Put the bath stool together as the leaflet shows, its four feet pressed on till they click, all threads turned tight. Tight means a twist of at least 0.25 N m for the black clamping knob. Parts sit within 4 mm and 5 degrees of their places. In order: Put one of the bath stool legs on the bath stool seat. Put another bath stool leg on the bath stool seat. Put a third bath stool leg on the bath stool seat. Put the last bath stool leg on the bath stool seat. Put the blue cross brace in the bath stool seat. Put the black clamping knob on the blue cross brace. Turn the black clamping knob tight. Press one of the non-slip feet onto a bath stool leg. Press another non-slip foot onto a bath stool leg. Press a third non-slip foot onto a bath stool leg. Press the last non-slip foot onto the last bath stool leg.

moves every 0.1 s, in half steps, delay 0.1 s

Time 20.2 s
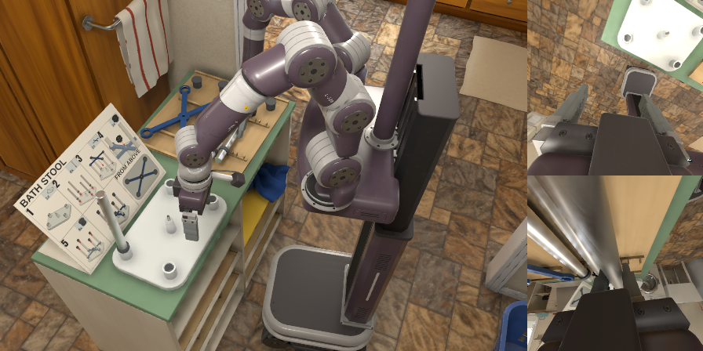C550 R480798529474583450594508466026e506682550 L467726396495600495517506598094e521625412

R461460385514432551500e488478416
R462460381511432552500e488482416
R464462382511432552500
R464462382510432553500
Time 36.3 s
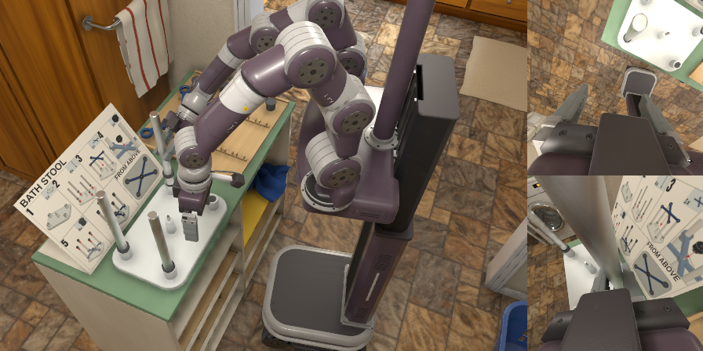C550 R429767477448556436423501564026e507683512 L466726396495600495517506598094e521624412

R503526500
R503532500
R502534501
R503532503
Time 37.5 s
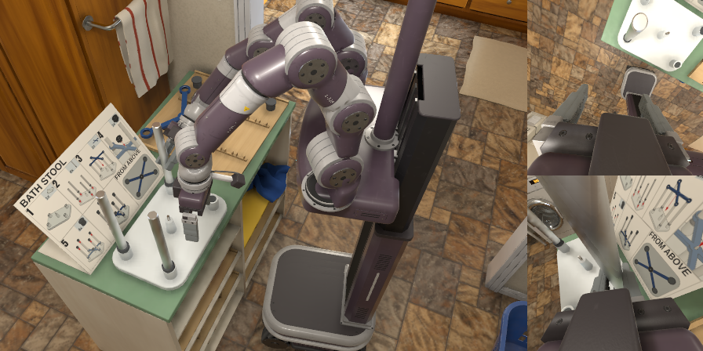C550 R429777477447556436423501564026e504692513 L466726396494600495517506598094e521624412

R503498500
hold
hold
hold
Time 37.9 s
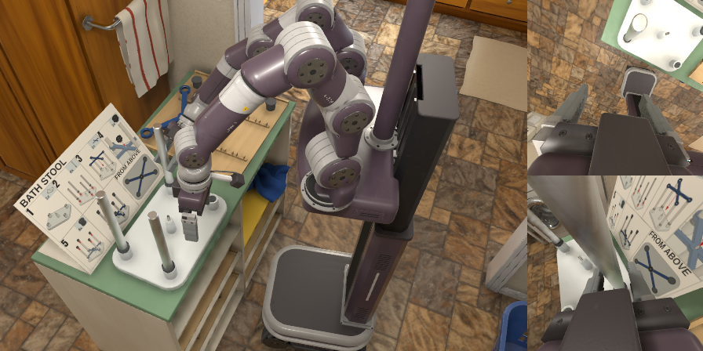C550 R429777477447556436423501564045e505692512 L466726396495600495517506598094e521624412

hold
hold
hold
hold
hold
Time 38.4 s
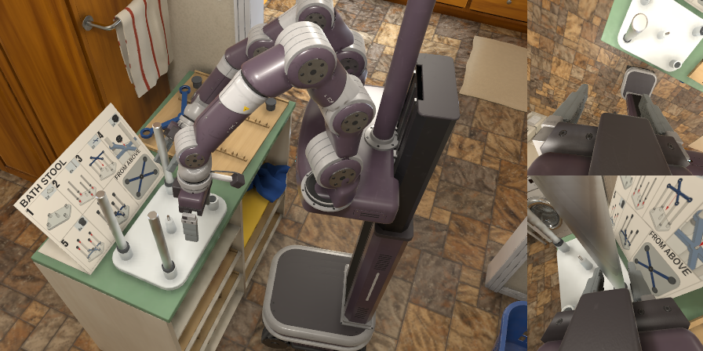C550 R429777477448556436423501564045e505692512 L466726396495600495517506598094e521624412

R509490511
R519482521500502500500
R530472536497506495500
R536472547492510485500
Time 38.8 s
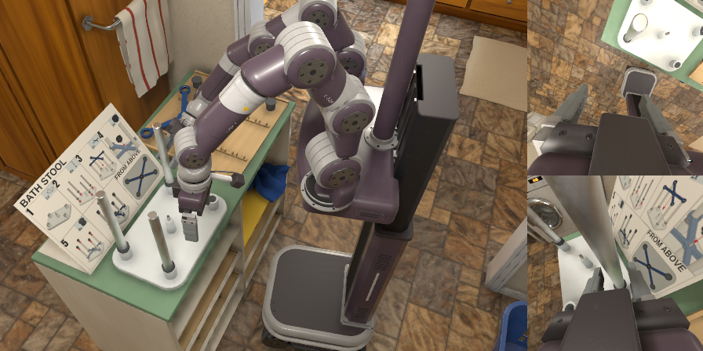C550 R431775480447557437424501565045e506690513 L466726396495600495517506598094e521624412

R534488553480524467500
R527508555472538450500
R523518554468544441500
R524520552468548441493
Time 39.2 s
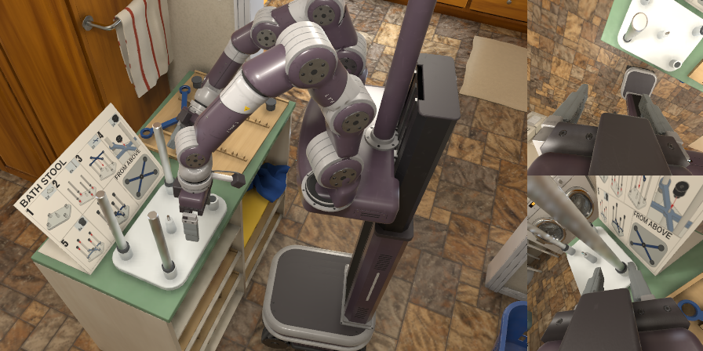C550 R438774490450561438443530576045e508683519 L466726396494600495517506598094e521624412

R525520551470550443500
R524518552470550443500
R524518552470550443500
R524518552473552443500
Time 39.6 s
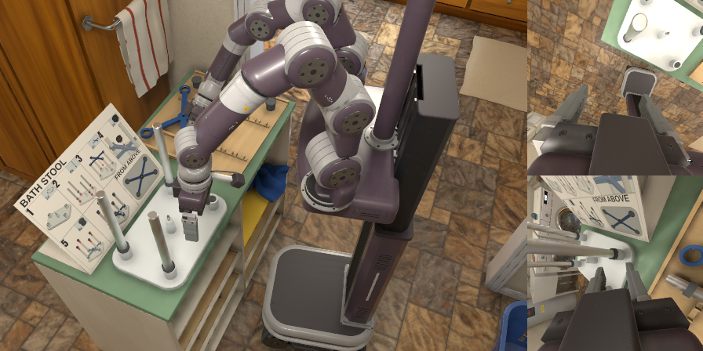C550 R442778501455567441491562578038e505681525 L466726396494600495517506598094e521624412

R524518552474554444500
R522518551474556444497
R524518549476558445500
R525518551477558446500
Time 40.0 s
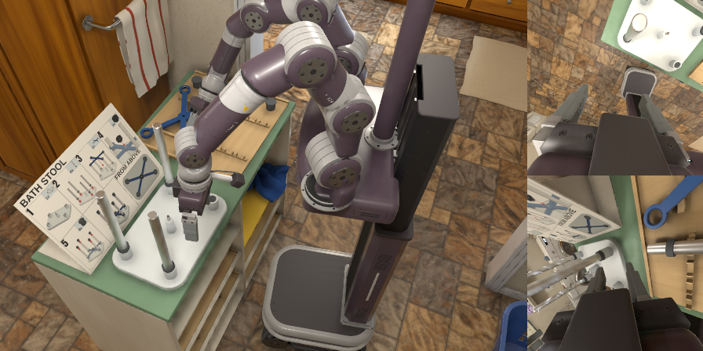C550 R447782512461573444546568557038e502679532 L466726396495600495517506598094e521624412

R525518551477558446500
R525518551477560446500
R522518551479560448500
R522518551480560449500
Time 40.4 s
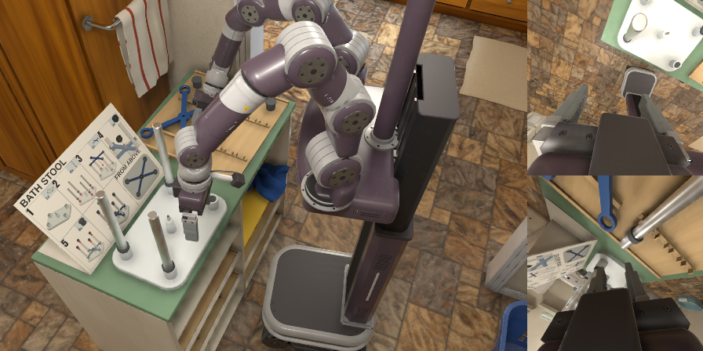C550 R452786522467578447586548518035e500679539 L466726396494600495517506598094e521624412

R524518549482562450500
R524518549482562450500
R520522544485556456500
R519528537487548463500
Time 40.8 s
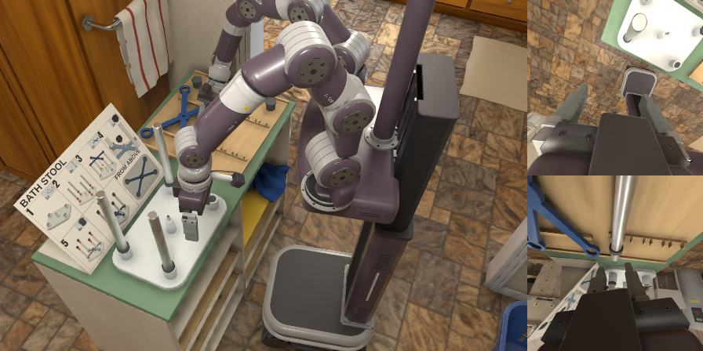C550 R456790533473582449595514473035e499680546 L466726396494600495517506598094e521624412

R513530522493530478500
R506530508
R502518501501502498500
hold
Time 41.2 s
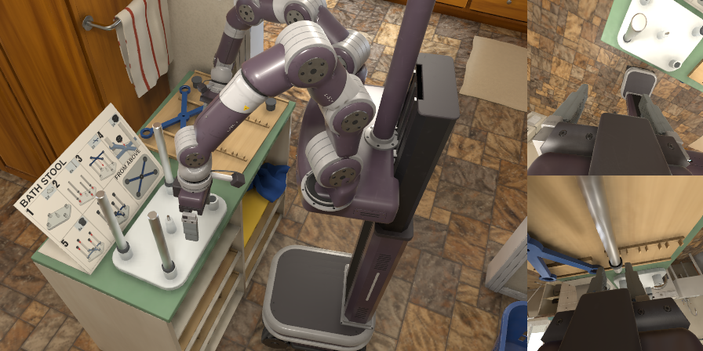C550 R458797537476583449590499456035e499686550 L466726396494600495517506598094e521624412

R501498498
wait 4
R501498498
hold
hold
R501498498
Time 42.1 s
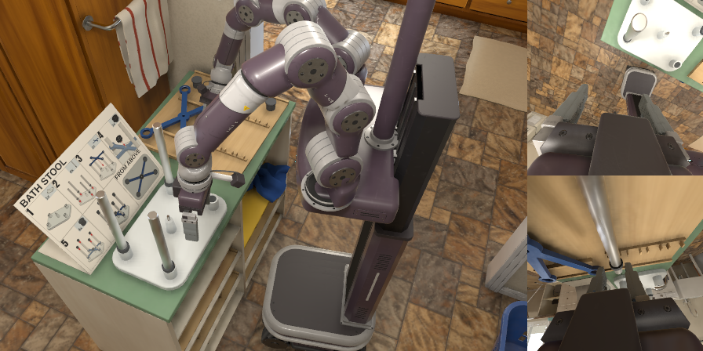C550 R458797536476583450590500456035e498686550 L466726396495600495517506598094e521624412

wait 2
R507504511
R513512522
R517524533
R519532537
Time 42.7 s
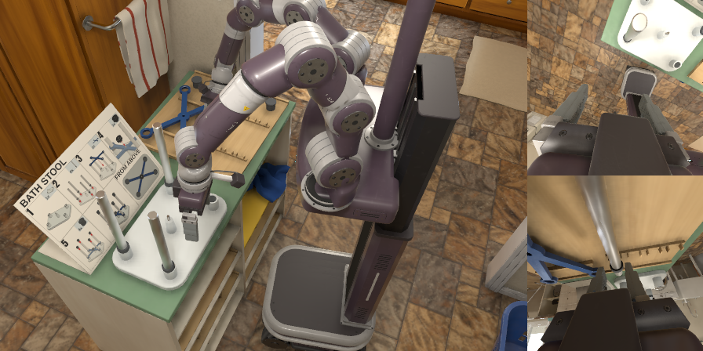C550 R459798539476583450590499456035e499688551 L466726396495600495517506598094e521624412

R515542526
R505544510
R501540498
R501530498
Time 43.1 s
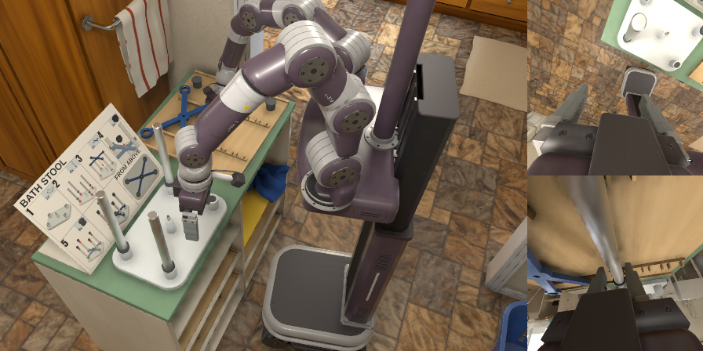C550 R462806544476583449590499456035e500696555 L466726396494600495517506598094e521624412

R501516498
hold
hold
R503498500502500501465
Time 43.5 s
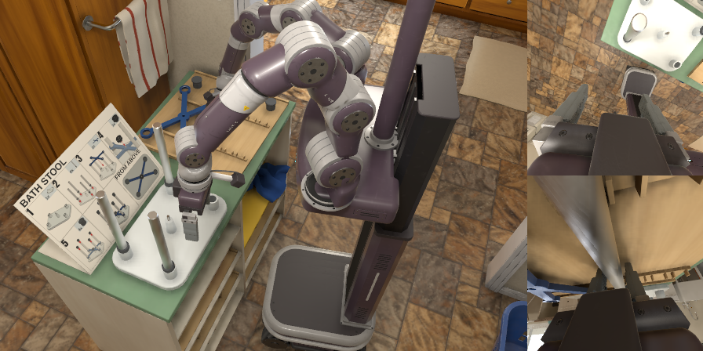C550 R461811544476583450590499456035e500700555 L466726396495600495517506598094e521624412

hold
R501498498500500500500
R501498498
hold
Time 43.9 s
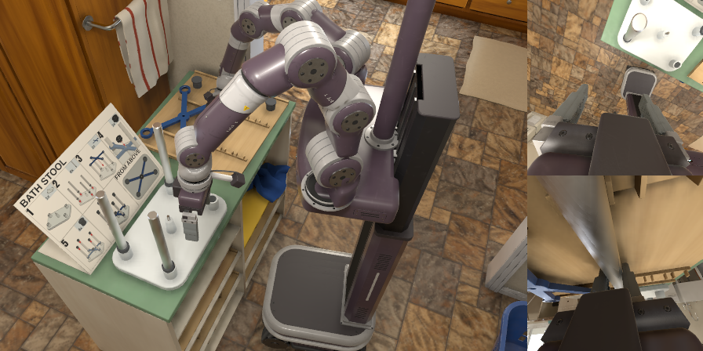C550 R462811544476583450590500456026e500700555 L466726396495600495517506598094e521624412

hold
R501484498
R501468498
R501448496500498503500
R502436488502490507500
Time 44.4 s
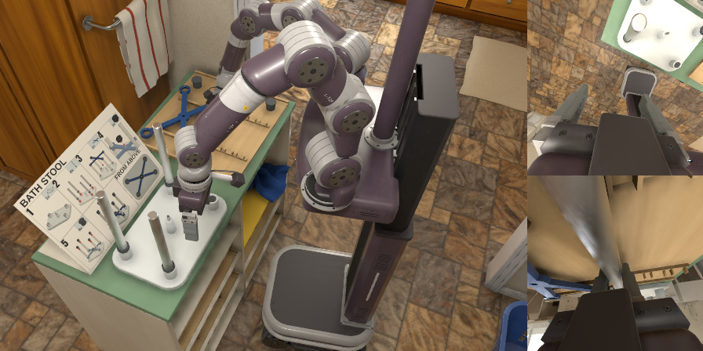C550 R461808544476583450590500456026e500697555 L466726396495600495517506598094e521624412

R500438469506472521500
R501448446510454538500
R502454433512444547500
R503456429515440550500
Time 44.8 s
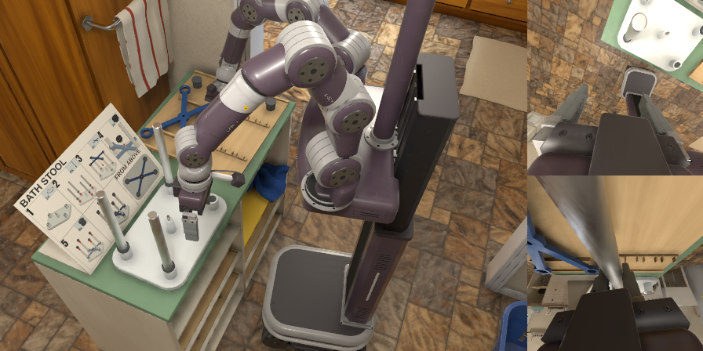C550 R461796538472582449595516474026e501686551 L466726396495600495517506598094e521624412

R503458426517438551500
R503460426515440553500
R503458426515440553500
R504458425517440551500
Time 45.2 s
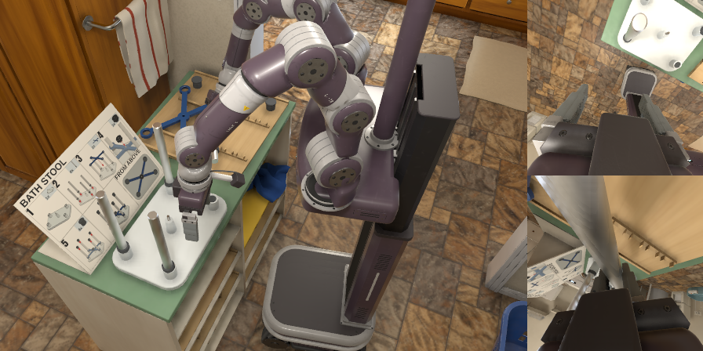C550 R461788523466577446585550517026e504679542 L466726396495600495517506598094e521624412

R503460426517440551500
R504460425517440554500
R504460425517440554500e511482459 Le500502500
R503460426518442552500
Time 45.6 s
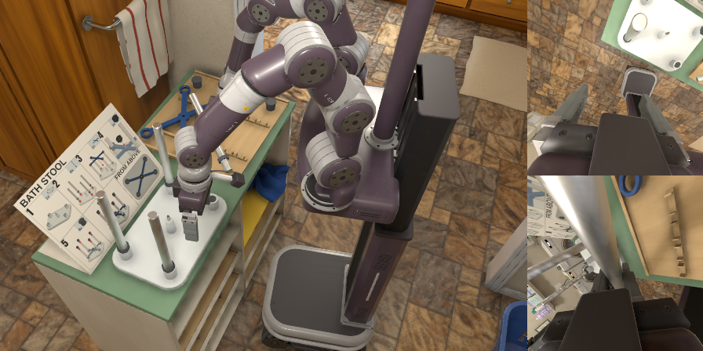C550 R462780508463571440545570555026e507675533 L466726396495600495517506598094e521624412

R504462425519442555500
R504462425519444555500
R505462423519444555500
R507464424519444555500
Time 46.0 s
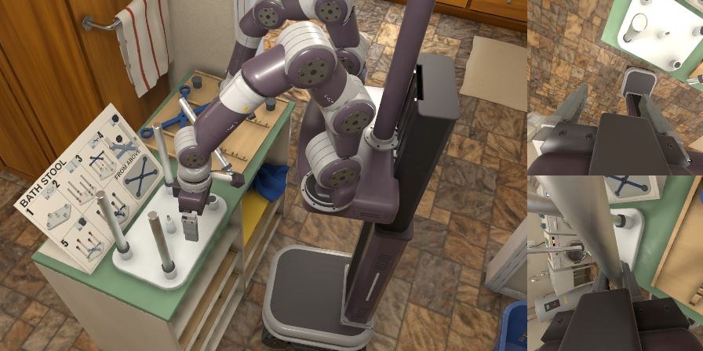C550 R462772492462565434490568573026e511671524 L466726396495600495517506598094e521625412

R507464424519444558500
R506464426519446558500e514490462 Le500502500
R507464424520446559500e511486462
R507466424519448558500e513490464
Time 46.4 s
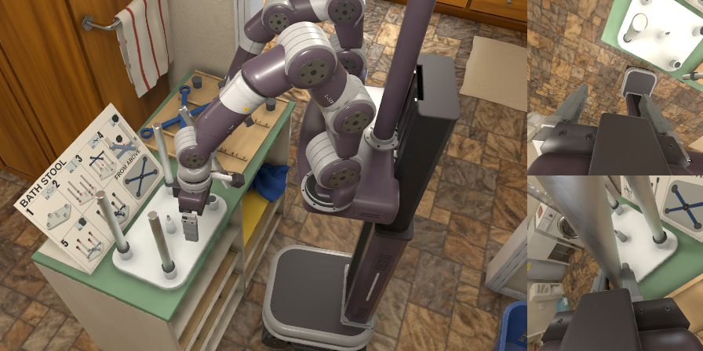C550 R463765476464560429439542567026e515669515 L466726396495600495517506598094e521625412

R506474431517454554500e507492467
R507484443514462546500e502500473
R504502467508478528500
R503516487504490511500
